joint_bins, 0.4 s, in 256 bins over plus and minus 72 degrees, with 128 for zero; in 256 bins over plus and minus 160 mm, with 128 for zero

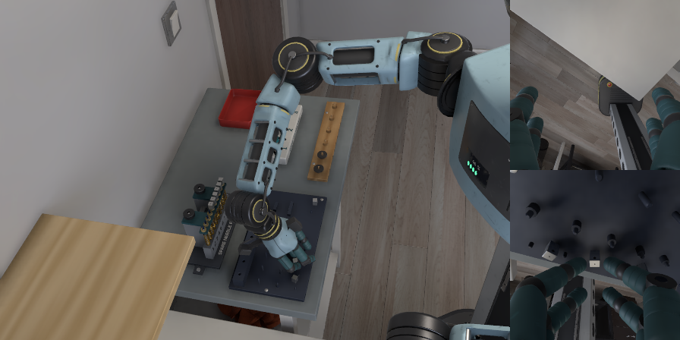R joints 86 42 -117 88 -70 75 -41, 394 -205 28, -44 8 -90, -17 -99 0, 16, tips 18 -16 131, 19 17 131, -19 16 131, -19 -17 131. L joints 150 46 -147 109 -56 75 -52, 443 261 285, 0 0 -100, 0 -100 0, 112, tips 19 66 131, 19 -66 131, -19 -66 131, -19 66 131. Torso joints 781. Base. Camera 628 460 1072, -16 -66 -73, -93 35 -11

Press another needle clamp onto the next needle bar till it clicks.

128 128 128 128 128 128 128 31 128 131 128 128 126 128 128 126 128 128 130 128 128 128 128 128 128 128 128 255 128 128 128 128 128 128 128 128 128 128 128 128 128 128 128 128
